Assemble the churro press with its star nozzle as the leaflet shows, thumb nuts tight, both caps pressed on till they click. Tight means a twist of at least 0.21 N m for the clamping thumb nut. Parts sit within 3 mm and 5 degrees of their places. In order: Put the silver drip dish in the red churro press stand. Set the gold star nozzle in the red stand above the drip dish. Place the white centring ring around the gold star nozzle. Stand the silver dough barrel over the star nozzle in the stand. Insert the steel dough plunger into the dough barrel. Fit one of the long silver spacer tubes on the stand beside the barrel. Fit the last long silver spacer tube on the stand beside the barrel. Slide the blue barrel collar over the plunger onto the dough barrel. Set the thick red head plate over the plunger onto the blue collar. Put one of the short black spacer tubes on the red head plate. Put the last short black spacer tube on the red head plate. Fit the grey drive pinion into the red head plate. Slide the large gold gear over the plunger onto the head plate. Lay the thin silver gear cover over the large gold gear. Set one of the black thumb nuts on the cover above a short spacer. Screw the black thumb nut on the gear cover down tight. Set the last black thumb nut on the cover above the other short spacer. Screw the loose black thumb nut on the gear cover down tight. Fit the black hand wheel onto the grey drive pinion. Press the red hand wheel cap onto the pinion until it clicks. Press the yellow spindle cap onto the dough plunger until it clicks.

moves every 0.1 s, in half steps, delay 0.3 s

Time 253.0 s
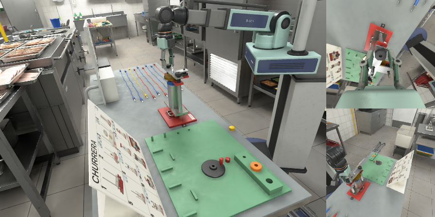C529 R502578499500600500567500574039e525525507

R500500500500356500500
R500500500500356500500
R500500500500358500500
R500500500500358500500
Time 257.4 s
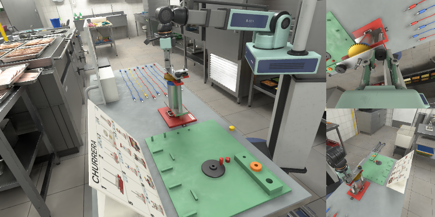C529 R501578499500600500515500599028e525525506

R500502500500644500500
R500502500500644500500
R500502500500644500500
R500502500500642500500
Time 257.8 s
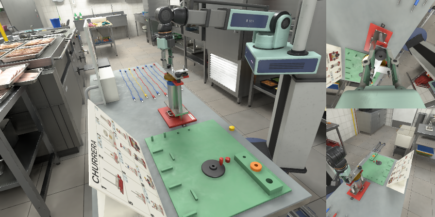C529 R502578499500600500580500560028e525525506

R500502500500642500500
R500502500500642500500
R500502500500644500500
R500502500500620500500
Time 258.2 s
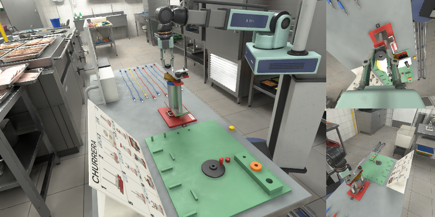C529 R502578499500600500599500485028e525525507

R500502500500578500500
R500502500500538500500
hold
hold
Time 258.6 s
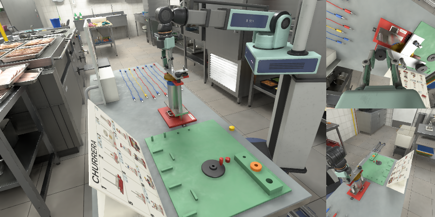C529 R502578499500600500564500423028e525525507

hold
R500502500500500500510
hold
hold
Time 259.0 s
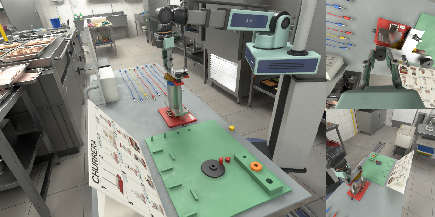C529 R502578499500600500555500417028e525525507

hold
R500498500500492500500
R500498500500456500500
R500500500500412500500
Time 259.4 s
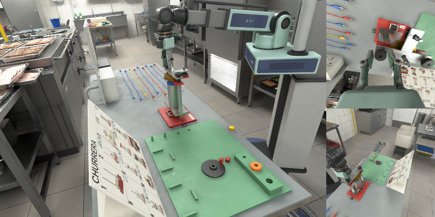C529 R502578499500600500555500417039e525525507

R500500500500378500500
R500500500500364500500
R500500500500360500500
R500500500500358500500
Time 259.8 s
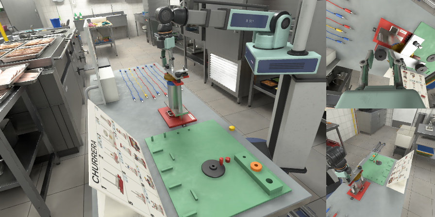C529 R502578499500600500575500434039e525525507

R500500500500358500500
R500500500500356500500
R500500500500356500500
R500500500500356500500
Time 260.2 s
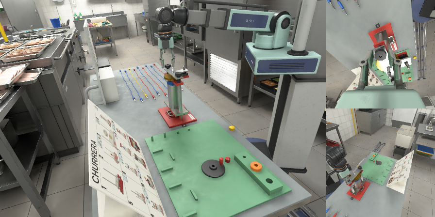C529 R502578499500600500600500505039e525525507

R500500500500358500500
R500500500500358500500
R500500500500358500500
R500500500500356500500
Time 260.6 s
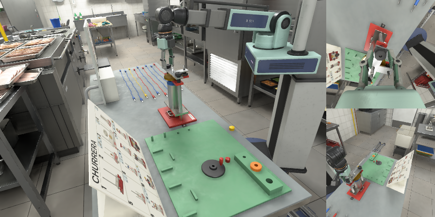C529 R502578499500600500567500574039e525525507

R500500500500356500500
R500500500500356500500
R500500500500358500500
R500500500500358500500
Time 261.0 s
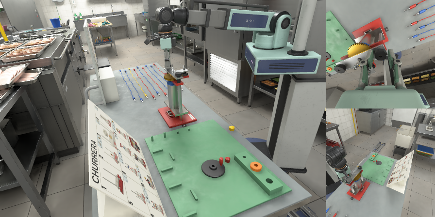C529 R502578499500600500495500600039e525525507

R500500500500358500500
R500500500500358500500
R500500500500356500500
R500500500500356500500
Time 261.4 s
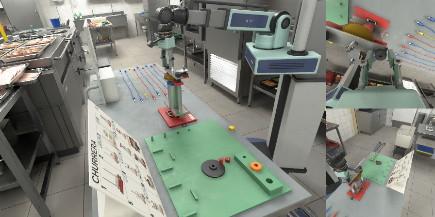C529 R502578499500600500426500567039e525525507

R500500500500356500500
R500500500500358500500
R500500500501358502500
R500500500501358502500
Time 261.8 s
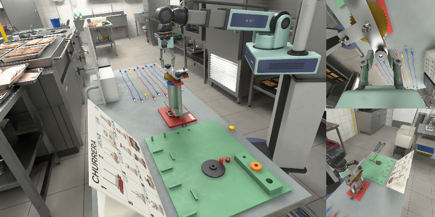C529 R502578499500600500400500495039e525525507

R500500500500356500500
R500500500500364500500
R500500500500400500500
hold
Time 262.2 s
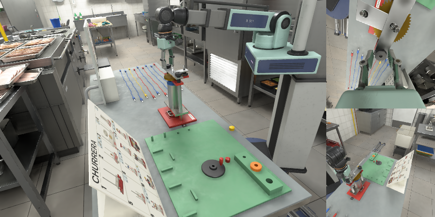C529 R502578499500600500433500426039e525525507

R500500500500478500500
R500500500500494500461
hold
hold
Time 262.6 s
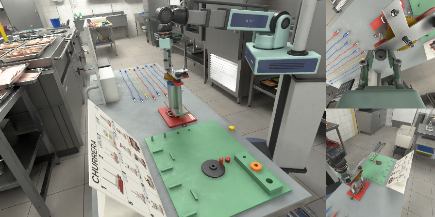C529 R502578499500600500479500402039e525525507

R500500500
R500500500500508500500
R500500500500544500500
R500500500500586500500
